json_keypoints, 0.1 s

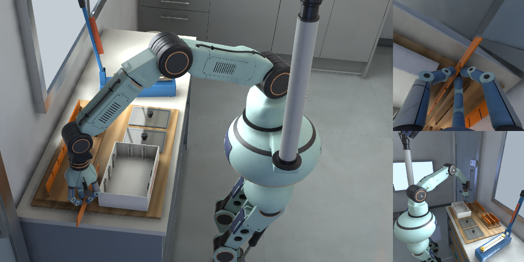R 547 304 61, 2 0 -100, 100 -3 2, 12, tips 0 -15 146, 10 6 146, -12 7 146. Base. Camera 200 1283 1184, 1 -77 -64, -100 -7 7
{"arm": {"points": [544.7, 303.9, 181.2, 531.6, 304.8, 60.9, 563.3, 303.9, 61.6], "thumb": [0.0, -15.2, 146.3], "index": [10.3, 6.4, 146.3], "middle": [-12.1, 7.3, 146.2]}, "base": [0.0, 0.0, 0.000]}

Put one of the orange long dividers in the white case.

{"arm": {"points": [544.7, 303.9, 181.1, 532.2, 304.9, 60.8, 562.7, 303.9, 61.5], "thumb": [0.0, -15.8, 146.4], "index": [6.8, 3.9, 146.3], "middle": [-13.2, 7.8, 146.3]}, "base": [-0.1, 0.0, 0.000]}
